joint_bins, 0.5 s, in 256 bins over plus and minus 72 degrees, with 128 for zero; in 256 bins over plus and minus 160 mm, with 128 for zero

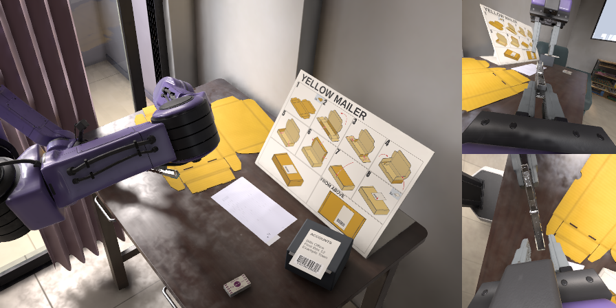R joints 102 25 58 94 -51 -66 -39, 485 -55 130, -8 18 -98, 91 42 0, 36. L joints 41 53 84 97 52 -43 17, 430 58 69, 43 -91 0, -91 -43 0, 18. Torso joints 774. Base. Camera -12 -823 957, 51 54 -67, 73 -69 0

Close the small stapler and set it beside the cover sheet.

122 128 126 124 126 134 121 98 128 128 128 128 128 128 128 24 128 128 128 128
